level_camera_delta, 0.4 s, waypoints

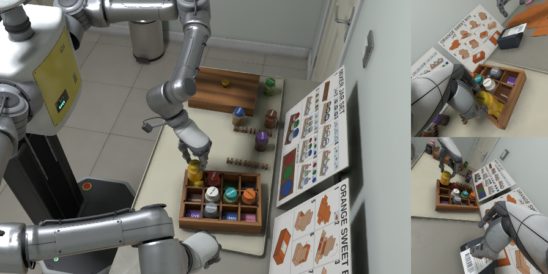R -17 906 390, -1 100 0, 70 0 72, 32, tips 13 17 134, 16 84 135, 7 47 80, -11 44 72. L -28 969 726, 4 100 -3, -81 5 58, 18, tips 14 -25 134, 17 -71 135, 7 -48 68, -11 -47 60. Base. Camera 1099, 0 76 65, 100 0 0

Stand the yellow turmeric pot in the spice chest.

R500499501500500500499t500500500i500500500m500500499r500500500 L500505500499501500485t502482496i502517495m500501500r500501500 B500500500
